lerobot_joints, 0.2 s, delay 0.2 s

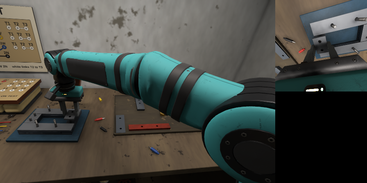R joints -58 25 74 0 80 48, 509 714 70, 1 0 -100, -17 99 0, 39. Camera 53 405 465, 87 6 -48, 11 -99 7
{"j1.pos": -57.9, "j2.pos": 24.7, "j3.pos": 74.5, "j4.pos": -0.2, "j5.pos": 80.2, "j6.pos": 48.2, "grip.pos": 36}

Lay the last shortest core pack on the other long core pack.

{"j1.pos": -57.9, "j2.pos": 25.0, "j3.pos": 76.5, "j4.pos": -0.2, "j5.pos": 77.8, "j6.pos": 48.2, "grip.pos": 27}
